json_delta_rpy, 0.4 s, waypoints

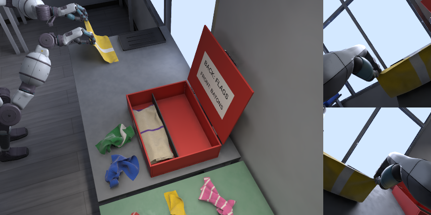R 812 -130 183, 69 1 -72, 72 1 69, 0, tips 19 55 150, 28 67 154, 6 66 153. L 813 122 183, 68 1 -73, -73 0 -68, 0, tips 16 -53 151, 31 -60 154, 5 -64 155. Base. Camera 775 -1554 1254, 20 59 -78, 95 -32 0

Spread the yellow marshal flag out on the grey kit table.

{"right": {"position": {"x": -47.4, "y": -0.7, "z": -52.3}, "rotation": {"roll": 0.1, "pitch": -1.9, "yaw": -0.3}, "thumb": {"thumb_x": 5.8, "thumb_y": 19.2, "thumb_z": -8.4}, "index": {"index_x": 0.6, "index_y": -18.4, "index_z": -8.3}, "middle": {"middle_x": 0.1, "middle_y": -5.2, "middle_z": -2.2}}, "left": {"position": {"x": -47.7, "y": -0.7, "z": -52.8}, "rotation": {"roll": 0.2, "pitch": -2.0, "yaw": 0.4}, "thumb": {"thumb_x": 8.8, "thumb_y": -26.2, "thumb_z": -11.4}, "index": {"index_x": -2.6, "index_y": 20.0, "index_z": -9.1}, "middle": {"middle_x": 2.0, "middle_y": 12.0, "middle_z": -6.6}}, "base": {"forward": 0.0, "left": -0.1, "turn_left": 0.0}}
